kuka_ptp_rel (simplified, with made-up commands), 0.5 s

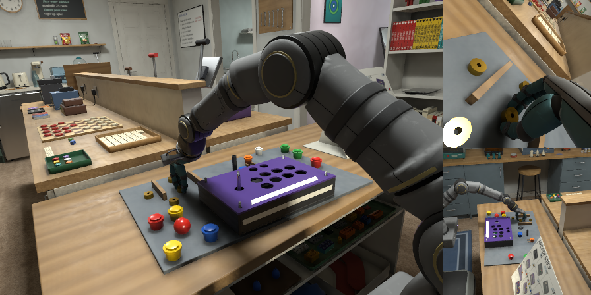R joints -11 46 -6 74 -2 24 10, 660 71 22, 0 0 -100, 100 -1 0, 21, tips 13 21 105, 20 54 106, 6 54 105. Torso joints 447. Base. Camera -5 317 358, 82 -47 -31, -51 -86 -6

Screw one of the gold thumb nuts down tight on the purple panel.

PTP_REL {A1 0.24, A2 -2.12, A3 0.18, A4 -0.74, A5 0.02, A6 2.82, A7 -0.43}
GRIP(3.9)
SET_thumb({thumb_x 0.1, thumb_y 8.7, thumb_z -1.0})
SET_index({index_x 0.1, index_y -6.2, index_z -0.9})
SET_middle({middle_x 0.0, middle_y 3.2, middle_z -0.8})
